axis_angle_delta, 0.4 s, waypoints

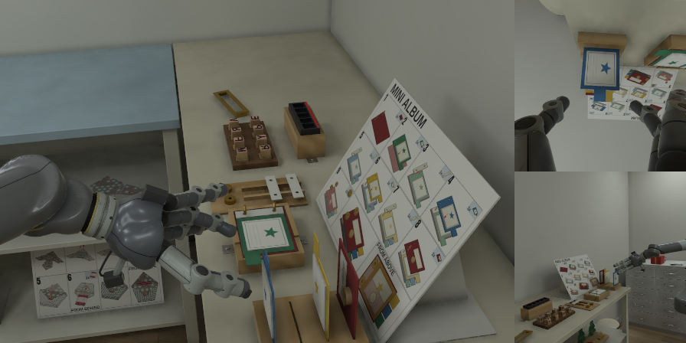R 605 -14 178, 86 15 -49, -16 99 0, 108, tips 0 -67 176, 30 119 162, 0 64 178, -30 123 158. Base. Camera 662 -726 746, -1 86 -52, 100 0 -3

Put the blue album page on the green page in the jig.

position: 4.8 0.9 -5.7; rotation: 0.56 0.59 -0.58 0.1; gripper: 10.7; thumb: 0.0 0.0 0.0; index: 0.0 0.6 -0.6; middle: 0.0 0.0 0.0; ring: 0.0 0.2 -0.2
